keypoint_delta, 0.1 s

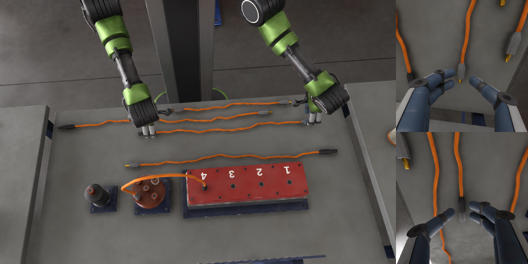R -205 994 462, -8 99 -7, 13 -6 -99, 25, tips 0 -22 145, 12 21 147, -12 21 147. L 388 991 504, 9 100 -5, -7 6 100, 25, tips 0 22 145, 12 -21 146, -12 -20 146. Base. Camera 1040, -2 91 41, 100 3 0

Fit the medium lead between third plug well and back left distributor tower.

R500503499500500506500499497t500500500i500500500m500499500 L500502499499501504500501495t500499500i500501500m500500500 B500500500
